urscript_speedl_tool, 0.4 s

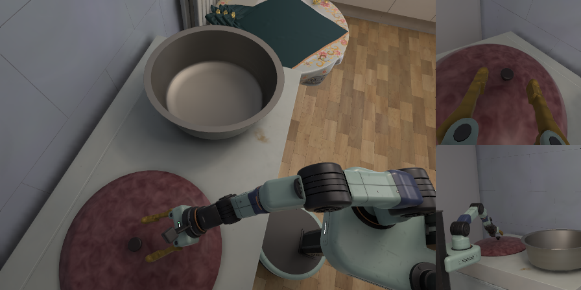R -160 614 41, -86 45 -23, -27 0 96, 74. Camera 736, 1 90 44, 100 -1 0

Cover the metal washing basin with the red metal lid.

speedl(in_tool([-0.005, 0.002, 0.029, 0.00, 0.02, 0.01]), a=5)
rq_move(74)
